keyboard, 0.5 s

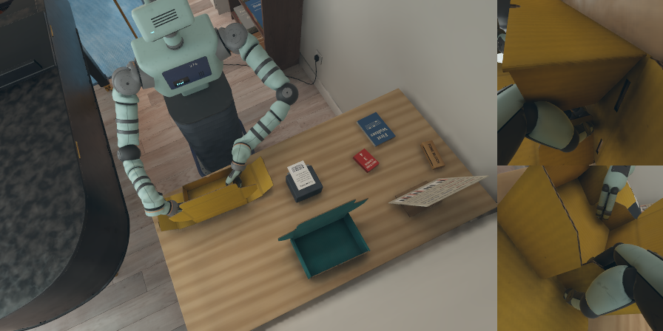R -380 1236 313, 7 98 -16, 96 -2 28, 3, tips 16 34 102, 17 49 104, 3 52 105. L -180 1234 402, 33 75 -58, 89 -3 46, 0, tips 14 -37 101, 18 -48 103, 3 -46 102. Base. Camera 1250, -10 92 39, 99 11 0

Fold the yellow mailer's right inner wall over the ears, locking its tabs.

R> a5 r54 w4 i3 e8 z40 thumb -5 -21 2 index 0 15 0 middle 0 16 1 L> s1
